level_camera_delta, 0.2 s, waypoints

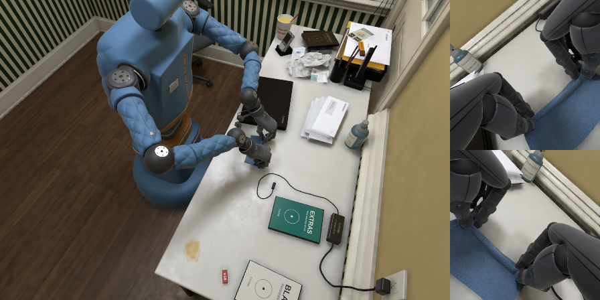R 145 1002 634, 1 100 6, 100 0 -8, 0, tips 16 35 124, 24 50 125, 6 52 125, -13 47 121. L 177 1001 749, -2 100 -6, -91 1 42, 0, tips 16 -37 124, 24 -52 125, 6 -53 125, -13 -48 121. Camera 1025, 0 82 57, 100 0 0

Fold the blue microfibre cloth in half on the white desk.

R500500500500500500504t501498499i501512501m500512500r498517502 L501499500500500500504t501504499i501490500m500488500r499484501
